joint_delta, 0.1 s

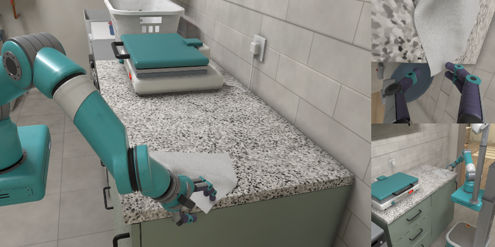R joints 50 52 77 41 62 -127, 511 -306 268, 64 27 -71, 66 27 70, 44, tips 0 -30 122, 10 29 123, -10 28 123. Torso joints 535. Camera 308 -814 747, 27 85 -46, 96 -28 4

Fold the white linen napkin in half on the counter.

R487511488511492510501t500500500i500500500m500500500
